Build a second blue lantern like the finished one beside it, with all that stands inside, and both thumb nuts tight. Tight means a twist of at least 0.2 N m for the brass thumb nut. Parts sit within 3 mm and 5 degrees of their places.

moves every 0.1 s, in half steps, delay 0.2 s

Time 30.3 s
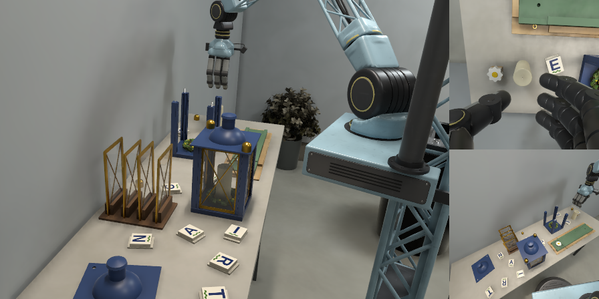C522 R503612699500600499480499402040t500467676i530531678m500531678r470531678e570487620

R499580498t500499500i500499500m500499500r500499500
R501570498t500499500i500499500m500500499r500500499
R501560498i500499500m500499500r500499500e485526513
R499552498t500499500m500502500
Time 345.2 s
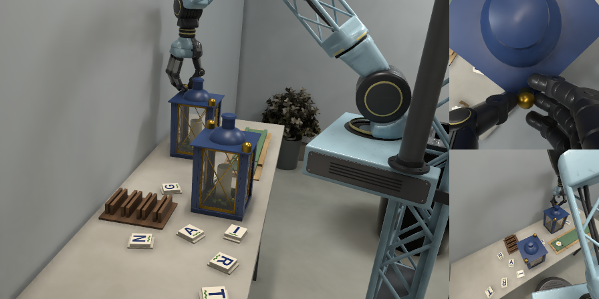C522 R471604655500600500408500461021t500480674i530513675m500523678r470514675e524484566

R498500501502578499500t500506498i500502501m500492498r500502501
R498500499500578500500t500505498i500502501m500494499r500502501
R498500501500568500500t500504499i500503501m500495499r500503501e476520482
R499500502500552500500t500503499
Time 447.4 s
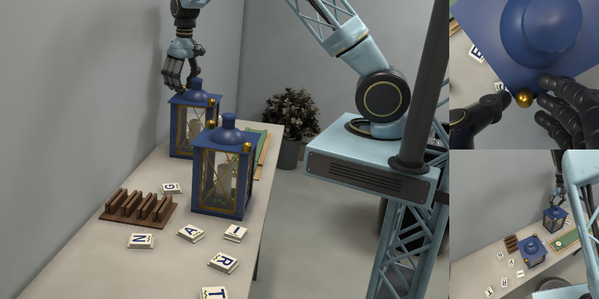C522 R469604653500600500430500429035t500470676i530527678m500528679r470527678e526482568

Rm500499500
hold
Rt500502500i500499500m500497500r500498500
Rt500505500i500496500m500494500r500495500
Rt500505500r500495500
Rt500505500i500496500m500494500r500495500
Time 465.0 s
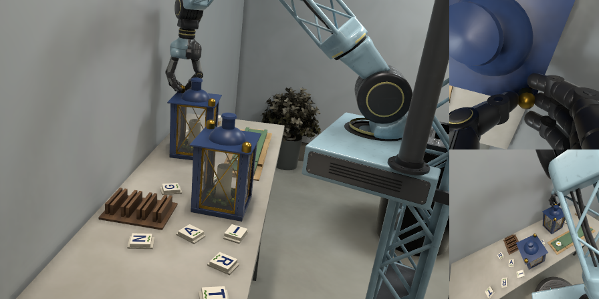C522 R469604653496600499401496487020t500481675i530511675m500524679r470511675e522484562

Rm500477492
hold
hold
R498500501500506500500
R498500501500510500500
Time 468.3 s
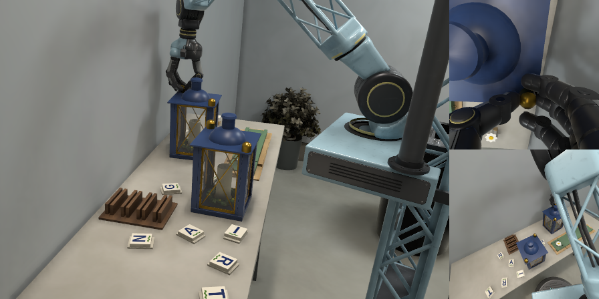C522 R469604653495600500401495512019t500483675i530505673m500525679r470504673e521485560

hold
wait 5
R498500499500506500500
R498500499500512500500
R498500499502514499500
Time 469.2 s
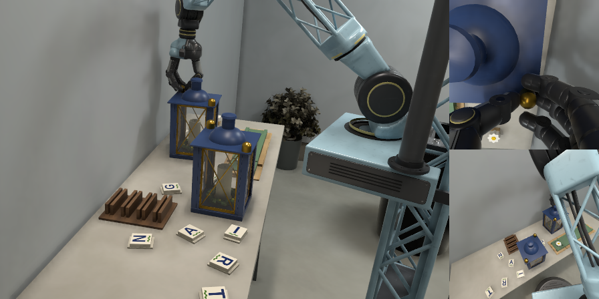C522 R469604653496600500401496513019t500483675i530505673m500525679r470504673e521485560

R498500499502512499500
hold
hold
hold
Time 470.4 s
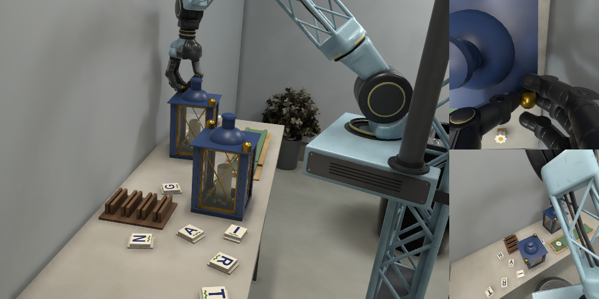C522 R469604653496600501403496524019t500483675i530505673m500525679r470504673e520486558

hold
R498500501500504500500
Ri500498500m500473490r500498500
Rt500522489m500480494
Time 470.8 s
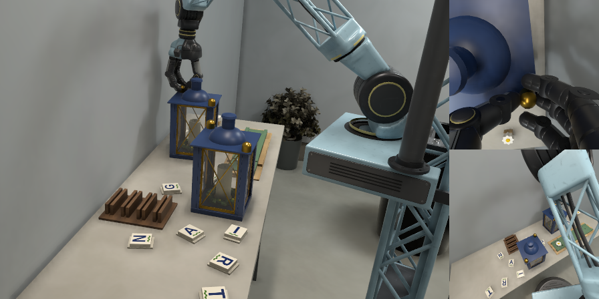C522 R469604652496600502405496532015t500485675i530505673m500523679r470504673e519487557

hold
hold
Rt500522489i500498500m500478493r500498500
Rm500477493
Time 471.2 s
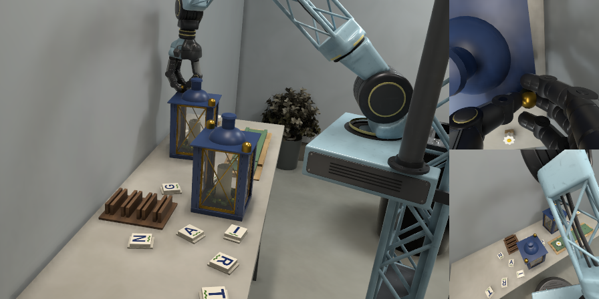C522 R470604653496600502406496533013t500487674i530503673m500523679r470503673e519487557

Rt500519490m500476492
Rt500520490
Rt500510496m500487497
Rt500501500i500501500m500499500r500501500
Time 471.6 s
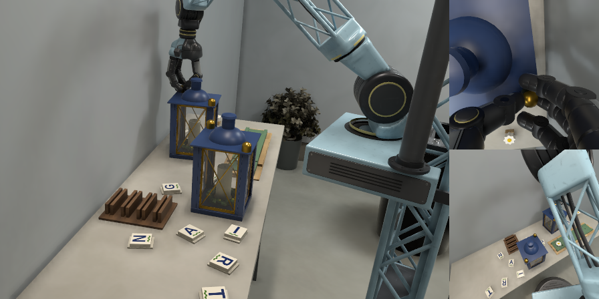C522 R470604652496600502406496533012t500490673i530501673m500525680r470501673e519487557

R494500500t500499500m500501500
Ri500502500r500502500
R496500501t500502499i500501500m500499499r500501500
R496500501m500500499
R496500501499500498500t500500499i500503501m500503500r500503501
Rt500495499i500510502m500506499r500511502
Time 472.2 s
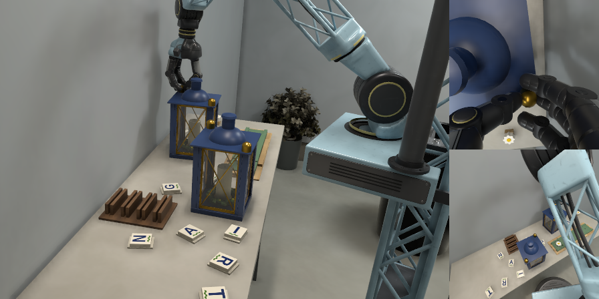C522 R469604653496600502406496533016t500486674i530503673m500526681r470502673e519487557

R494500502t500498499i500508502m500502500r500508502
R496498501499500498500t500493500i500512502m500502499r500512502
R498498501t500496501i500507502m500499500r500507502
R498498501497500497500t500491501i500510502m500501499r500510502
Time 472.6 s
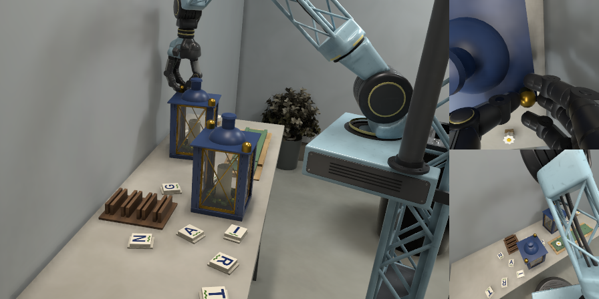C522 R468604653497600501406497533024t500483674i530509675m500529680r470509675e518487557

Rt500494501i500508502m500500499r500508502
Rt500492501i500510502m500503499r500510502
Rt500494501i500509501m500504499r500509501
Rm500503500
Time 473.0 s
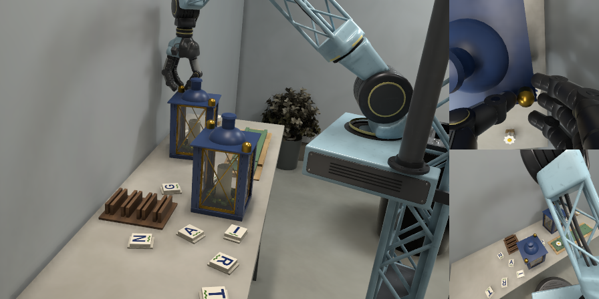C522 R468603653499600500406499533030t500476675i530519677m500529679r470519677e517488558

Rm500500499
Rt500498500m500498500r500502500
Ri500501500m500497500
Rm500497500
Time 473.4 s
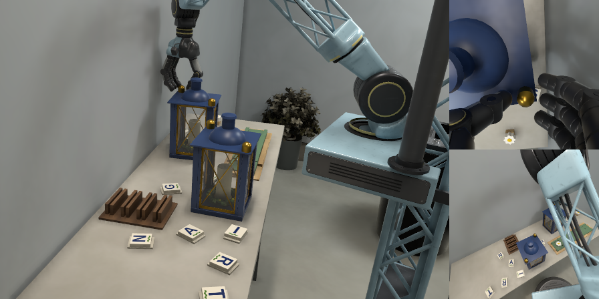C522 R468603653499600500406499533038t500470676i530528678m500532678r470528678e517488558

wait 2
R499498504500492500500t500501500
R500498506500484500500t500504499i500498500m500498500r500498500
R498498509500476500500t500501500i500499500m500499500r500499500
R499500511501470502500t500502500m500499500e505498511
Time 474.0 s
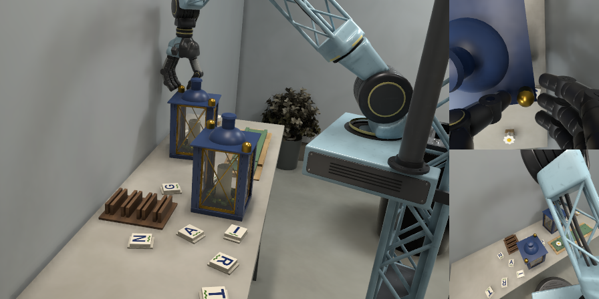C522 R468603653499600500405499531036t500469676i530528678m500529678r470528678e517488559

R499500511501468504500t500508498i500496499m500495499r500496499
R498500509501468502500t500502500i500497500m500497500r500498500
R500500506501472502500t500503500i500498500
R499502502500480500500t500506498i500496499m500496499r500496499
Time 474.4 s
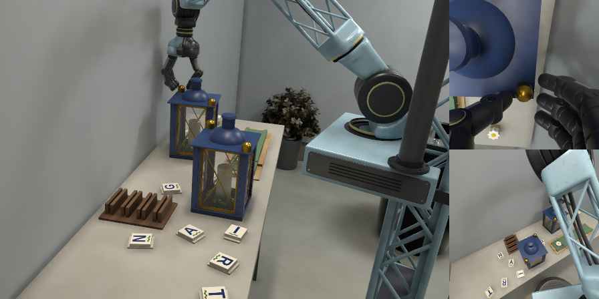C522 R468603655498600500401498511032t500472675i530527678m500527678r470527678e519488561

R500504500500490500500t500498500i500501500m500501500r500501500
R500504500t500498501i500500501m500500501r500500501
Ri500501501m500501501r500501501
hold
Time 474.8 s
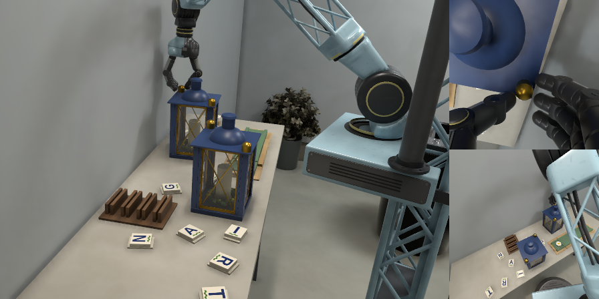C522 R467604656498600500400498495023t500477674i530523677m500523677r470524677e520487563

R500500500
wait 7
R502500499t500503500i500497500m500497500r500497500
Rt500504499i500497499m500497499r500498499
Rt500501500i500499500m500498500r500499500
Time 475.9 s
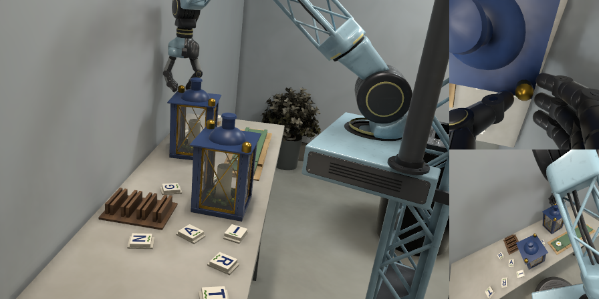C522 R467604656498600500400498495028t500473676i530525678m500525678r470525678e520487564

Rt500503500i500496500m500496500r500497500
Rt500504500i500496500m500495500r500496500
Ri500495500m500495500
Rt500505500i500495500m500495500r500495500
Rm500500499r500496500
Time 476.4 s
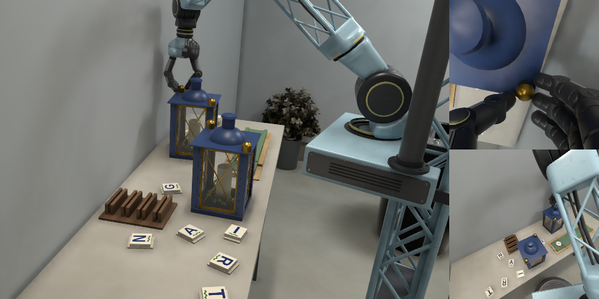C522 R468604656498600500400498495020t500477676i530520678m500520678r470521678e520487564

Rt500505498i500498499m500496498r500498499
Rt500511495i500496498m500493497r500496498
Rt500514494i500495497m500490497r500495498
Rt500512495r500496499
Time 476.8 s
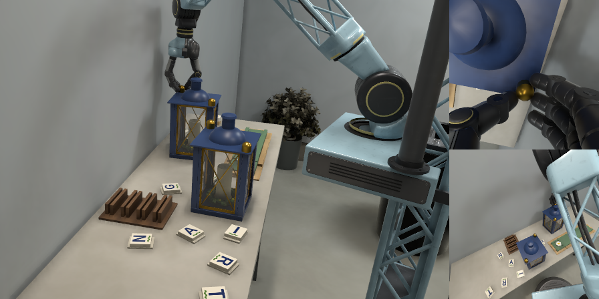C522 R468604656498600500400498495016t500480676i530516678m500519678r470517678e520487564

Rt500513495i500495498m500489497r500496499
Rt500515494i500494498m500488496r500497499
Rt500516493r500497499
hold
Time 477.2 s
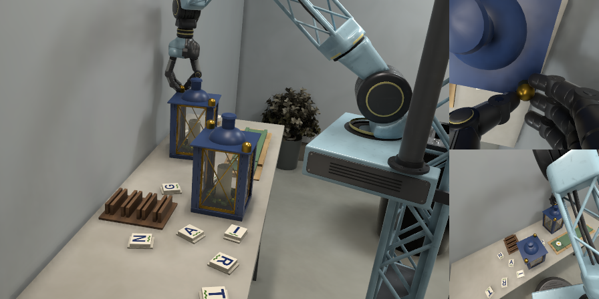C522 R468604656498600500400498495012t500482675i530514676m500518678r470511676e520487564

Rt500518492i500493498m500486495r500497499
Rt500522490i500490497m500484494r500496498
Rm500483494r500496498
Rr500496499
Rt500522490i500489496m500482494
hold
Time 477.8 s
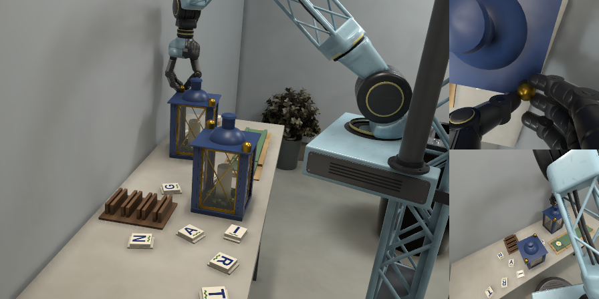C522 R468604656497600500400497495011t500484674i530513677m500518678r470507674e520487564

hold
R499500498500504500500
R499500498500508500500
R499500498500512500500
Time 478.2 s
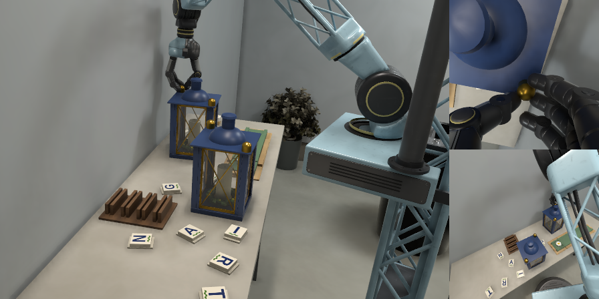C522 R468604656497600500400497496011t500484675i530513677m500518678r470505673e520487564

R499500498500512500500
hold
hold
Rm500481493
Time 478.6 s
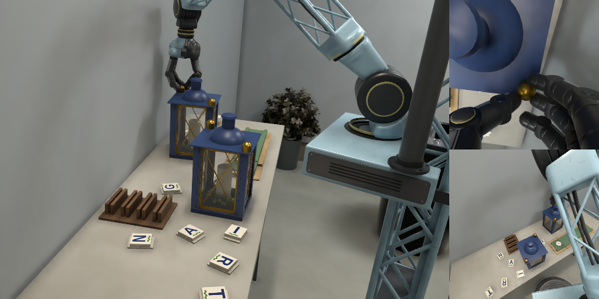C522 R468604656497600500400497503010t500484675i530513677m500518678r470505673e520487563

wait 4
R498500499500506500500
R499500498500512500500
R499500498500514500500
R499500498499512498500
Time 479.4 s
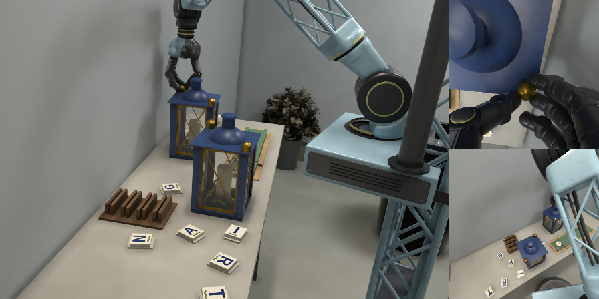C522 R468604656497600500400497506010t500484675i530513677m500517678r470505673e520487563

hold
hold
hold
hold
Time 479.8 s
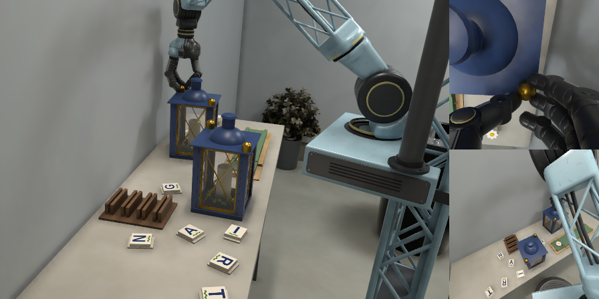C522 R469604656498600500401498512010t500485675i530513677m500517678r470505673e519488562

R498500499500502500500
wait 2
R499500498500506500500
R499500498500512500500
R499500498500514500500
R499500498500512500500
hold
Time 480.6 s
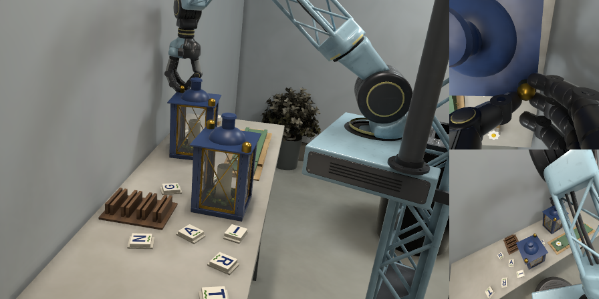C522 R469604656497600500401497514010t500485675i530513677m500517678r470505673e519488562

R499500498500504500500
hold
hold
hold
